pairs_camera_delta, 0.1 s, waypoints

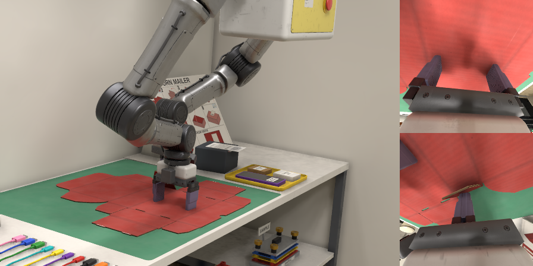R -93 111 1911, -6 98 20, -66 -19 73, 0. L -67 180 1770, -6 98 20, 84 16 -52, 94. Camera 546, 7 -98 -20

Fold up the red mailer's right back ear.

R: position x=-8 y=+12 z=-6 rotation rx=+0.0 ry=+0.3 rz=+0.4 | L: position x=+0 y=+12 z=+1 rotation rx=-0.1 ry=+0.3 rz=+0.0 grip=+1
